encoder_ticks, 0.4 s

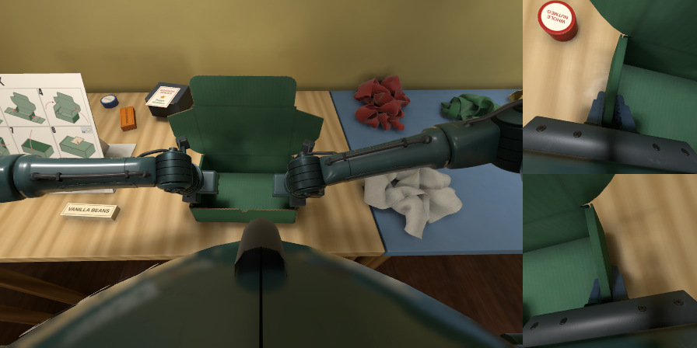R joints 80 28 -113 111 43 -70 100, 440 -83 21, 43 -1 -90, -2 -100 0, 9. L joints 68 44 -99 115 39 -70 82, 448 153 26, 44 -1 -90, -3 -100 0, 19. Torso joints 469. Base. Head 0 52. Camera 103 0 530, 62 0 -79, 0 -100 0
2955,2362,764,3308,2543,1249,3184,9,2826,2548,923,3358,2488,1248,2980,19,469,0,0,2048,2047,2640

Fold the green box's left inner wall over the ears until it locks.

2947,2360,757,3298,2528,1258,3186,7,2813,2542,919,3341,2473,1261,2982,17,469,0,0,2048,2048,2638
